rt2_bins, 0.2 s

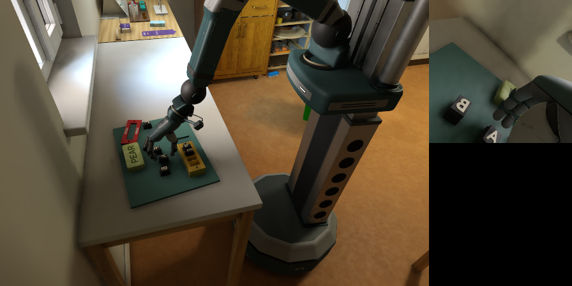R 600 140 841, -1 4 -100, 99 16 0, 42, tips 15 18 124, 21 75 125, 4 75 125. Camera 542 796 1479, -12 -73 -67, -99 14 3

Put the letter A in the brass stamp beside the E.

0 128 128 123 128 128 128 162 128 131 128 128 125 128 128 125 128
